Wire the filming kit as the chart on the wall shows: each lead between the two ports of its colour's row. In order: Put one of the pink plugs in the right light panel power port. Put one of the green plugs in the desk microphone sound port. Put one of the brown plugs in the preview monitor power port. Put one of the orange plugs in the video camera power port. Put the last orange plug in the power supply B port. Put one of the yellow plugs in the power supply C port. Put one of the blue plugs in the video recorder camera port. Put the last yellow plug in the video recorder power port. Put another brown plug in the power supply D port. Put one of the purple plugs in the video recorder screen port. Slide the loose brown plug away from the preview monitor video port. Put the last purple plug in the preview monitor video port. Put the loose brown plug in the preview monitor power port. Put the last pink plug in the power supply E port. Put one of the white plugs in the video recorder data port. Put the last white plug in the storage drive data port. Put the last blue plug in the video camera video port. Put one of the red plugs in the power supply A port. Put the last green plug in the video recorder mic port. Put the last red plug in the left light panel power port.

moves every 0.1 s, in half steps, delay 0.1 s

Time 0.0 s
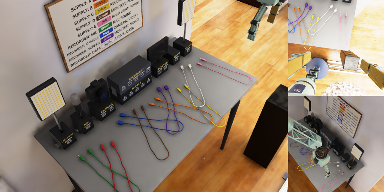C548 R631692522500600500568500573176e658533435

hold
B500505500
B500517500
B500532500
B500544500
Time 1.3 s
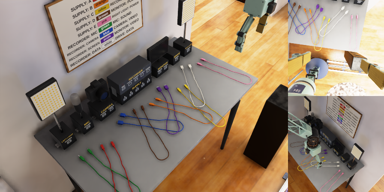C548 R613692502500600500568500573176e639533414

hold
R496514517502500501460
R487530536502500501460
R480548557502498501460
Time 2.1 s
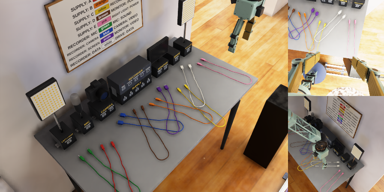C548 R607707520498600501567501574116e635543432

R476562577508498506460
R475562579509498505460
R474562577509498505460
R475562576509500505463
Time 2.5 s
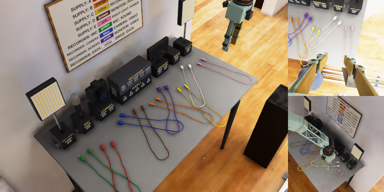C548 R602721537495600502566501575058e631556448

R475564579508500506500
R475562579508498506500
R475562579509498505500
R472562579510498506500
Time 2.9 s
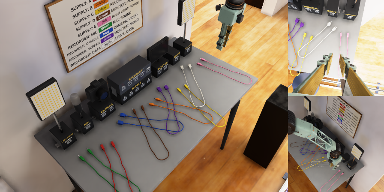C548 R597735554492600504565502576028e627571463

R472564579
R476562577509498505500
R474564577510498506500
R476568571510498506500
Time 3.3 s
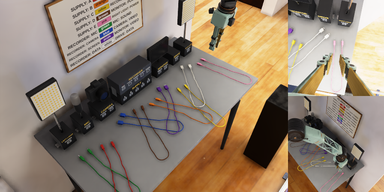C548 R591749571490599506564502577028e624588475

R480576564510500506500
R485584548
R490582531
R494566516506500502500
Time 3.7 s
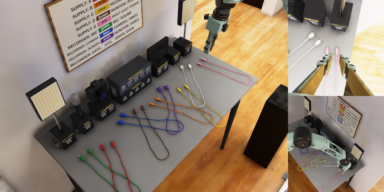C548 R587766583488599509564501577028e622606486

R499546504
R500518500
hold
R500500500
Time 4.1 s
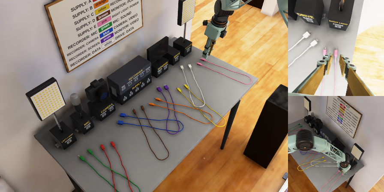C548 R586774584487599511564500577028e621613489

hold
hold
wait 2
R502500501
hold
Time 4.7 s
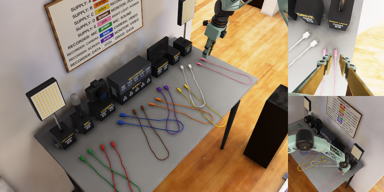C548 R587774584487598511564500577028e621613489

hold
hold
R496520502500494500500
R492540504500490500500
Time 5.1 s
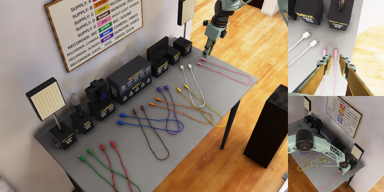C548 R587774584487598511563500578028e621613489

R490550505500490500500
R493538505502490501500
R496522505502494501500
R499508502
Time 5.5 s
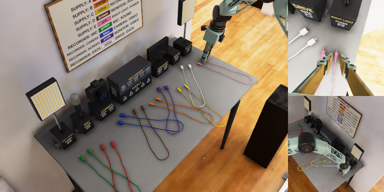C548 R585784585486599509557500582028e620621492

hold
R501498498500500500472
hold
R500500500
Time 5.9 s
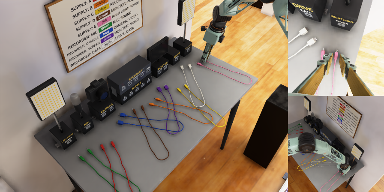C548 R585784585486599510557500582026e620622492

hold
hold
hold
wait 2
R496482502
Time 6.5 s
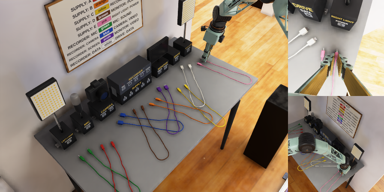C548 R585784585486599509557500582012e620622492

R489466507500502500500
R467464517500510500500
R446478530500516500500
R436490538498518499500
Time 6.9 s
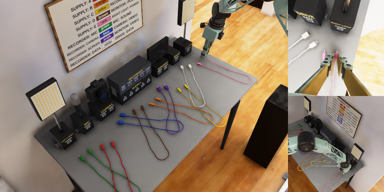C548 R582778587485598510560500580012e619619491

R443496536501518498500
R456502531
R468502522
R484500513
